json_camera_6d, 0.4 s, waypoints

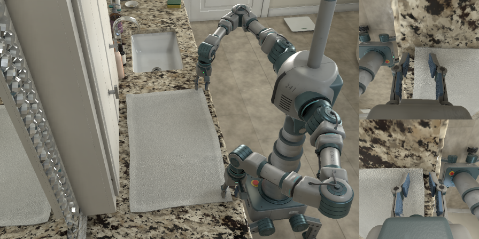R 112 -169 1871, -6 72 69, 99 -5 14, 40. L 194 284 1399, -7 71 70, -99 4 -15, 40. Base. Camera 1210, 0 -72 -70
{"right": {"position": [0.112, -0.169, 1.871], "rotation": [-0.138, -0.691, 0.710, 0.989, -0.052, 0.142], "gripper": 0.040}, "left": {"position": [0.194, 0.284, 1.399], "rotation": [0.135, 0.698, -0.703, -0.988, 0.041, -0.148], "gripper": 0.040}, "base": [0.000, 0.000, 0.000]}

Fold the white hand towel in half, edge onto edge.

{"right": {"position": [0.113, -0.159, 1.882], "rotation": [-0.138, -0.690, 0.710, 0.988, -0.050, 0.144], "gripper": 0.040}, "left": {"position": [0.195, 0.295, 1.410], "rotation": [0.134, 0.698, -0.703, -0.988, 0.039, -0.150], "gripper": 0.040}, "base": [0.000, 0.000, 0.000]}
